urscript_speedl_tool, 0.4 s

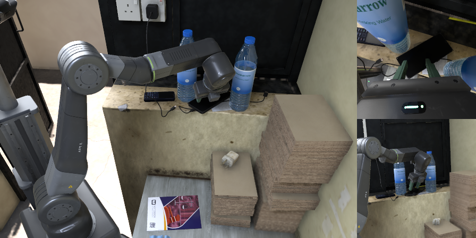R 98 589 832, -8 82 57, 96 -9 26, 49. Camera 1013, 0 64 77, 100 1 0

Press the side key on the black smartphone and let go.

speedl(in_tool([0.001, 0.051, 0.007, -0.30, 0.37, 1.01]), a=5)
rq_move(161)
